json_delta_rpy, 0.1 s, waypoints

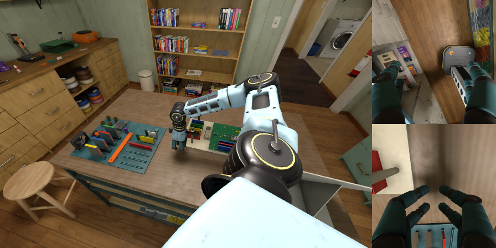R 378 -415 68, -1 3 -100, -34 94 3, 16, tips 19 -16 131, 19 17 131, -19 16 131, -19 -16 131. L 299 357 232, 0 0 -100, 0 -100 0, 112, tips 19 66 131, 19 -66 131, -19 -66 131, -19 66 131. Base. Head -55 44. Camera 99 -67 659, 41 -59 -70, -82 -57 0

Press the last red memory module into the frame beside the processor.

{"right": {"position": {"x": 1.2, "y": 0.0, "z": -0.5}, "grip": 0.14, "thumb": {"thumb_x": 0.0, "thumb_y": 0.1, "thumb_z": -0.1}, "index": {"index_x": 0.0, "index_y": 0.6, "index_z": 0.2}, "middle": {"middle_x": 0.0, "middle_y": 0.1, "middle_z": -0.2}, "ring": {"ring_x": 0.0, "ring_y": 0.3, "ring_z": 0.3}}, "left": {"position": {"x": 1.4, "y": 0.0, "z": -0.5}, "rotation": {"roll": 0.0, "pitch": 0.3, "yaw": 0.0}}, "base": {"forward": -0.3, "left": 0.0, "turn_left": 0.0}, "head": {"pan": 0.3, "tilt": 0.0}}
